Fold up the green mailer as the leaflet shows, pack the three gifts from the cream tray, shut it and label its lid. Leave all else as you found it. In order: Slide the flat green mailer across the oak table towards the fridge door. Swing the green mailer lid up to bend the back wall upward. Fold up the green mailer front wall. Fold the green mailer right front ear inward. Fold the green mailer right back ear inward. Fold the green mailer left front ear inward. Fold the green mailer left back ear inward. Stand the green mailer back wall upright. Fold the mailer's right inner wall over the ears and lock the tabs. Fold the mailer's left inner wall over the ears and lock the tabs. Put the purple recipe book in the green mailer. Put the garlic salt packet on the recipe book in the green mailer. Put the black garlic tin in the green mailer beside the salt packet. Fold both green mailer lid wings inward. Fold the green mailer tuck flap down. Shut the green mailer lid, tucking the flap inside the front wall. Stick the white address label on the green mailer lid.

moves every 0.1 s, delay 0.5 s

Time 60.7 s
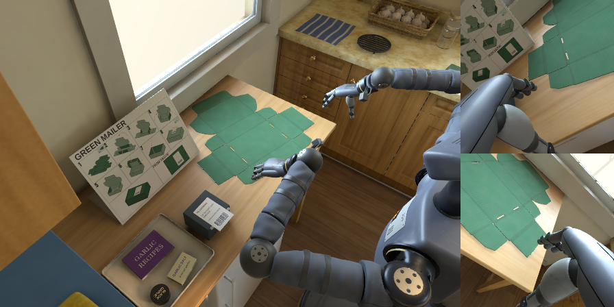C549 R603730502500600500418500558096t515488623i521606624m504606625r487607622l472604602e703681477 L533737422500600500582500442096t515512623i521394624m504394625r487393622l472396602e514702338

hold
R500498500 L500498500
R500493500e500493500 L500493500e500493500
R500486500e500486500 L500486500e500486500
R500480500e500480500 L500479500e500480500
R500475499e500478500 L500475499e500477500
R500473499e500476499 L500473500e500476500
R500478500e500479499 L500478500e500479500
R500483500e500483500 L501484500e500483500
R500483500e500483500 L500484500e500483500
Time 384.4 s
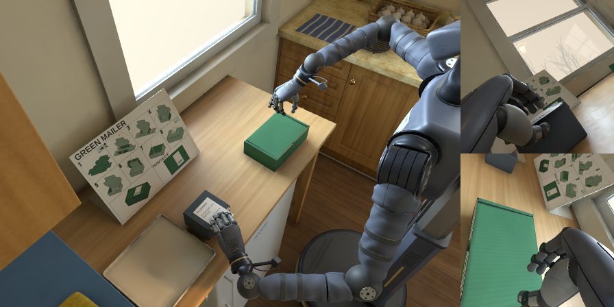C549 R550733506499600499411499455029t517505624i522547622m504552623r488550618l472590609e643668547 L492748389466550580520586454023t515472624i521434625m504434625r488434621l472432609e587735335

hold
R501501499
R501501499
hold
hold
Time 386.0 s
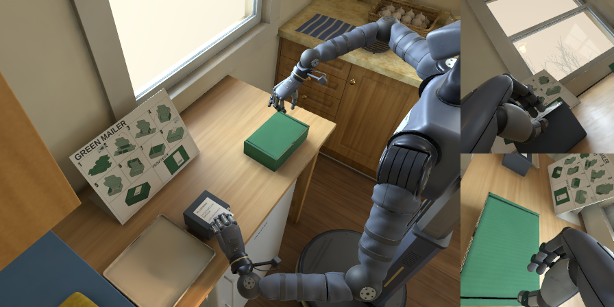C549 R550733507500600499413500450029t517505624i522547622m504552623r488550618l472590609e643669547 L492748389466550580520586454006t515464624i521442625m504444625r488443622l472441609e587735335

Lt501492497i499504498m500503498
Lt501489496i499507497m500505498r500502499
Lt501487495i499507497r500503499
Lt501489496i500507497
Lr501503499
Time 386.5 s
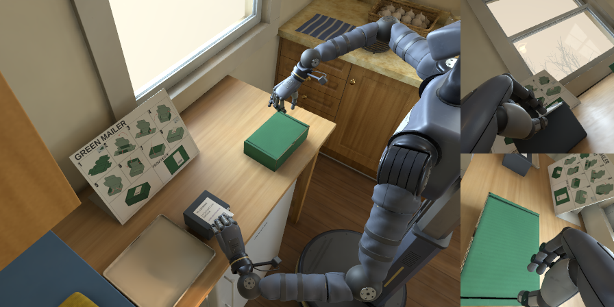C549 R550733507500600499413500450029t517505624i522547622m504552623r488550618l472590609e643669547 L492748389466550580520586454001t515462625i521445626m504446626r488449622l472448609e587735335

Lr501504498
hold
Lr501503499
L500499500
L500494500
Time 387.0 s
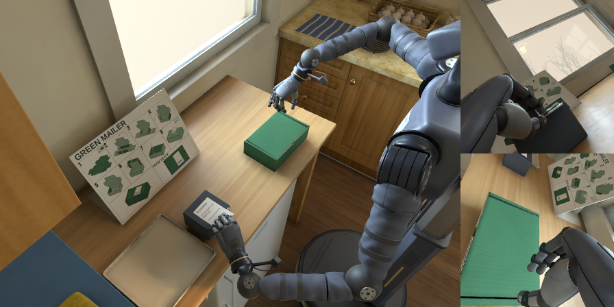C549 R550733507500600499413500450029t517505624i522547622m504552623r488550618l472590609e643669547 L492748389466550580519587454000t515460624i521446625m504447625r487450622l472450609e587735335

L500486500
L501476500
L502468501
L504461505e503492486
L510465516501499499500e508494489
L519477532502499498500e515501497
L527489544503499498500t500493498i499507498e519507505
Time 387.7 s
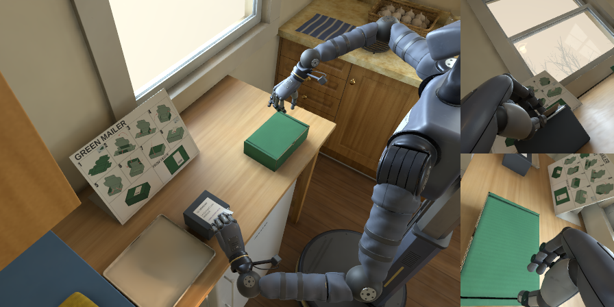C549 R550734507500600499413500450029t517505624i522547622m504552623r488550618l472590609e643669547 L492744389466550580520586454000t515459623i521447625m504448625r488453621l472450609e588734333

L530495548503499498500e520509509
L531498549503499498500e518509511
L531499549503500497500e515508511
L530499549503500497500e512507511
L530498549503499498500e509506511
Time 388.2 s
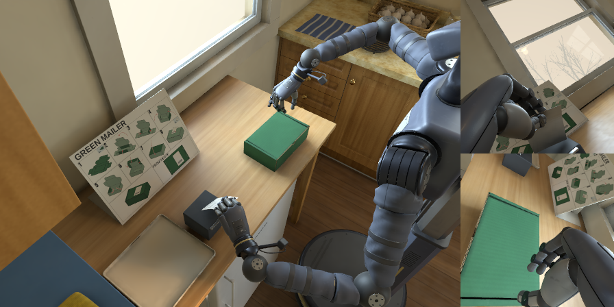C549 R550733507500600499413500450029t517505624i522547622m504552623r488550618l472590609e643669547 L498729398467550580522587455000t515458623i521447625m504448625r488453621l472450609e593733329

L531498549503499498500e507507511
L531498549503499498500e502506511
L530499549503499497500
L530499549503500497500
R502500501501498498500 L529497549503500498500e466497499
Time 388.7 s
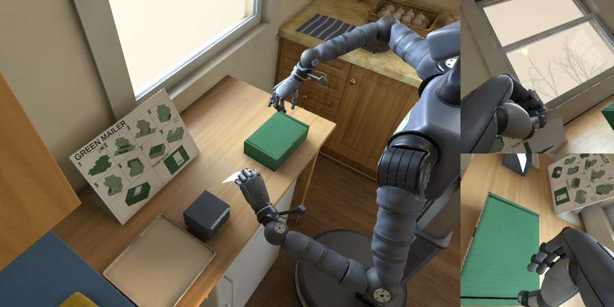C549 R550733507500600499413500450029t517505624i522547622m504552623r488550618l472590609e643669547 L514727425468548582527588460000t515459624i521448625m504448625r488453621l472450609e600737335

R506500504501494493500 L529497547503500498500e443489493
R509499506501491489500 L528500544502499497500e447493505
R511499507502489488500 L528501545502499497500
R511498507502490489500 L530501548502499497500
R507498505501494493500 L531499548502500498500
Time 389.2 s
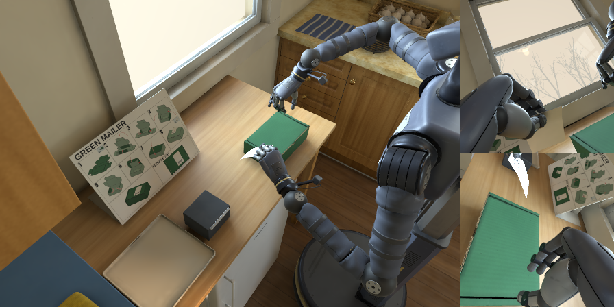C549 R550733507500600499414500450029t517505624i522547622m504552623r488550618l472590609e643668547 L530726452469544584532588465000t515459624i521448625m504448625r488453621l472450609e595739339

R503499502 L528502543502500498500e512516542
L520510529e523513531
L512516515501500499500e524509517
L505511505e514504506
hold
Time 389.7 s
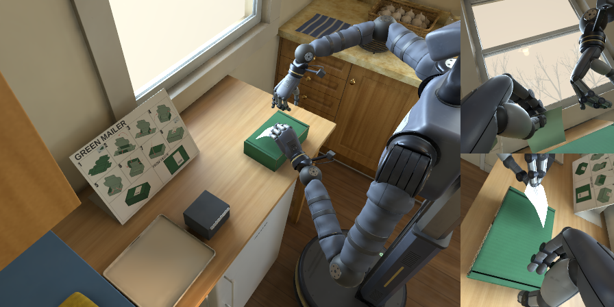C549 R556733510518598504424517437029t517505624i522547622m504552623r488550618l472590609e639667546 L545726477469542585536588470000t515459624i521448625m504448625r488453621l472450609e580742352

hold
hold
L501508499
R498500498 L503515498
R490502487e487499494 L503516497
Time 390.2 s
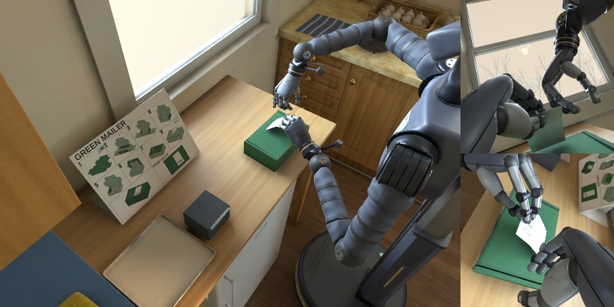C549 R556733510519598504425517436029t517505624i522547622m504552623r488550618l472590609e639667546 L553730488469541586537588472000t515459624i521448625m504448625r488453621l472450609e588746362

R480505475e475499490 L503514497e498499496
R474507469e470501486 L502514497e497497497
R475509471e471504485 L502513497e494496495
R484515479e479508489 L503514497e493498496
R492517489e488509493 L503511498e494498497
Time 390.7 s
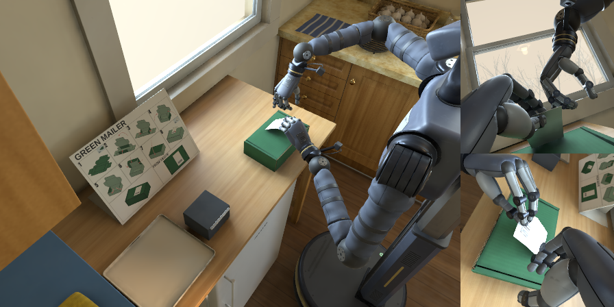C549 R556733510519598504425517436029t517505624i522547622m504552623r488550618l472590609e636667545 L554734488470541586538588471000t515459624i521448625m504448625r488453621l472450609e590747361

R497512496 L502507500e496499499
Le498500500
hold
hold
hold
